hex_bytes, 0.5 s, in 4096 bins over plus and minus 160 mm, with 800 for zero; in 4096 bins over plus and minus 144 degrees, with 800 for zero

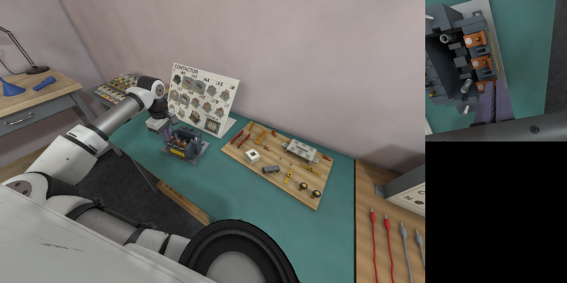R -195 436 432, 0 100 1, -43 0 -90, 3. Base. Head 20 47. Camera 551, 0 73 68, 100 0 0

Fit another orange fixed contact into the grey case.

7FD800879800800800FFF800800800800800
